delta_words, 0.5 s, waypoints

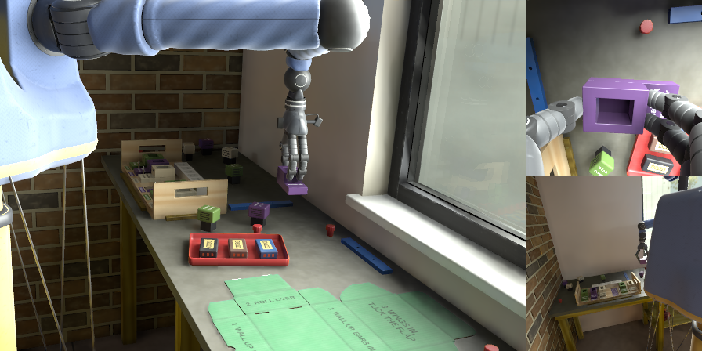R 108 468 1675, 0 100 0, 25 0 -97, 66, tips 0 -44 176, 15 44 178, -15 44 178. Base. Camera 1518, 2 28 96, 100 -6 0

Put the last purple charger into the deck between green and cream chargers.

R left 157 up 16 away 107 cw 33 close 15t500524495i500480496m500480496 B500500500
